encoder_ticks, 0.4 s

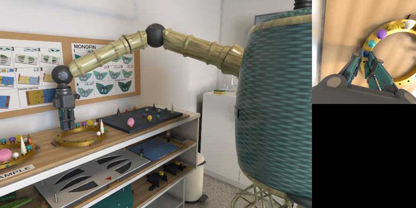R joints 113 20 47 74 123 65 158, 907 -121 870, 0 0 -100, -87 49 0, 15. Torso joints 567. Base. Camera 332 661 1162, 19 -96 -21, -98 -20 0
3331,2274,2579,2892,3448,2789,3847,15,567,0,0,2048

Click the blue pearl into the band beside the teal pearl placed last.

3330,2273,2579,2892,3448,2788,3847,33,567,0,0,2048
